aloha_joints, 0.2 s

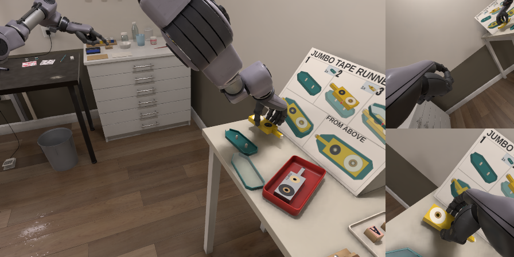R joints -31 50 80 12 -26 73, 294 -653 59, 6 5 -100, 71 -71 0, 39, tips 15 19 124, 23 74 126, 5 73 125, -13 73 122, -33 69 109. L joints 13 3 96 51 -76 -55, 539 137 177, 18 -29 -94, -49 80 -34, 0, tips 33 -78 94, 26 -110 122, 5 -40 64, -11 -37 59, -27 -36 54. Torso joints 729. Base. Camera -448 -578 518, 79 19 -58, 24 -97 0
[0.234, 0.058, 1.677, 0.881, -1.334, -0.966, 0.00, 0.033, -0.078, 0.094, 0.026, -0.110, 0.122, 0.005, -0.040, 0.064, -0.011, -0.037, 0.059, -0.027, -0.036, 0.054, -0.546, 0.879, 1.401, 0.204, -0.452, 1.271, 0.41, 0.015, 0.019, 0.124, 0.023, 0.074, 0.126, 0.005, 0.073, 0.125, -0.013, 0.073, 0.122, -0.033, 0.069, 0.109, 0.729, 0.000, 0.000, 0.000]

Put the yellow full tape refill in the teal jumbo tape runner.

[0.234, 0.057, 1.678, 0.880, -1.334, -0.966, 0.00, 0.032, -0.078, 0.094, 0.026, -0.110, 0.122, 0.005, -0.040, 0.064, -0.011, -0.038, 0.059, -0.027, -0.036, 0.054, -0.599, 0.942, 1.406, 0.521, -0.275, 0.817, 0.26, 0.015, 0.033, 0.122, 0.022, 0.067, 0.124, 0.005, 0.069, 0.124, -0.012, 0.070, 0.122, -0.032, 0.069, 0.109, 0.729, 0.000, 0.000, 0.000]
